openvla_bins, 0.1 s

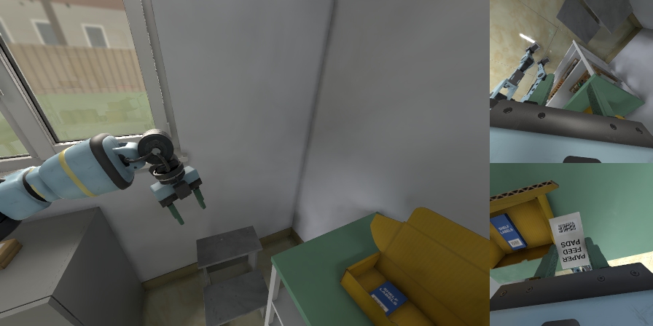R 500 369 246, -7 90 44, 34 43 -84, 48. L -153 140 468, 23 86 46, 72 -47 51, 60. Base. Camera 616, 0 -88 -47

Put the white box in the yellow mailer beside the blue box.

119 126 144 130 133 120 91 128 128 128 128 128 128 140 128 128 128
